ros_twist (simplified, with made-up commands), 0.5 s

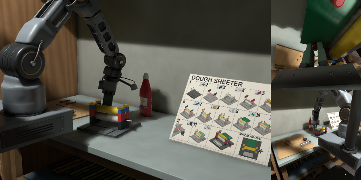R 467 20 86, -12 13 -98, -77 -64 0, 12. Base. Camera -605 -1067 483, 74 64 -22, 66 -75 0

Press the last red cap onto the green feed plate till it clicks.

twist: {linear: {x: 0.000, y: -0.002, z: -0.017}, angular: {x: 0.00, y: 0.00, z: 0.00}}
gripper: {position: 0.000}
cmd_vel: {linear: {x: 0.000, y: 0.000}, angular: {z: 0.000}}
